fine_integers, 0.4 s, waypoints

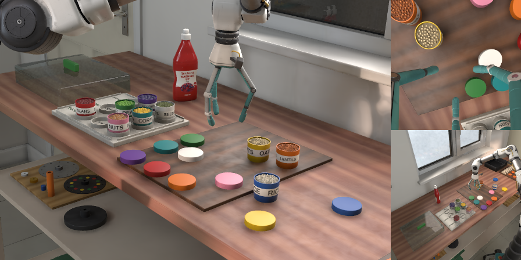R 420 -574 1030, 0 0 -100, 9 100 0, 81, tips 0 -47 199, 41 23 200, -41 23 199. Base. Camera -1113 -612 1603, 93 7 -37, 8 -100 2
41961,-57413,103037,1340,31361,74,8134,0,-4711,19900,4082,2332,19956,-4085,2339,19931,0,0,0

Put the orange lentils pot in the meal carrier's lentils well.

33878,-73036,101744,4478,31104,-45,8161,0,-4732,19901,4116,2347,19959,-4069,2369,19935,-5,20,-2
